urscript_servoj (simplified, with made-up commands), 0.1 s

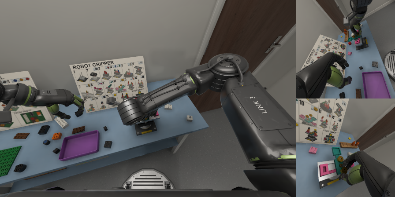R joints 95 4 -104 116 64 -104 139, 376 17 950, 2 0 -100, 89 -47 1, 16, tips 13 31 124, 24 62 125, 6 62 124, -10 43 56, -22 42 51. L joints 103 96 -94 129 106 -63 -19, 338 306 1037, 1 0 -100, -64 77 0, 31, tips 15 -24 124, 24 -70 126, 6 -70 125, -10 -40 66, -21 -39 59. Torso joints 436. Base. Head 0 49. Camera 100 2 1402, 66 0 -75, 0 -100 0
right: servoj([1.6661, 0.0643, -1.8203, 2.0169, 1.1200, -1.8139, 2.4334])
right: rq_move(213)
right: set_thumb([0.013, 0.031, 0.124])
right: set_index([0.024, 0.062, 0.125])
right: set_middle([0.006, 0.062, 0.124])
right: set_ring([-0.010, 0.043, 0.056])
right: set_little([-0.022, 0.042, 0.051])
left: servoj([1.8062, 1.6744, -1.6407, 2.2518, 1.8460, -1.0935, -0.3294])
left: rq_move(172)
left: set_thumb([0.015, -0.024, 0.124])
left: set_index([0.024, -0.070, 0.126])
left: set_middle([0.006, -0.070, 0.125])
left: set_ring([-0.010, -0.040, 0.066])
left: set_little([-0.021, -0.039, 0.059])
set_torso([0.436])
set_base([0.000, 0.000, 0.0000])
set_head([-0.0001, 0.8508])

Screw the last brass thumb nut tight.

right: servoj([1.6587, -0.0245, -1.8151, 1.8575, 1.3047, -1.9137, 2.6894])
right: rq_move(253)
right: set_thumb([0.018, 0.051, 0.118])
right: set_index([0.022, 0.054, 0.122])
right: set_middle([0.006, 0.056, 0.122])
right: set_ring([-0.010, 0.043, 0.055])
right: set_little([-0.021, 0.042, 0.052])
left: servoj([1.8025, 1.6730, -1.6451, 2.2527, 1.8411, -1.0863, -0.3289])
left: set_thumb([0.015, -0.024, 0.125])
set_torso([0.438])
set_base([0.000, 0.000, 0.0002])
set_head([-0.0017, 0.8499])
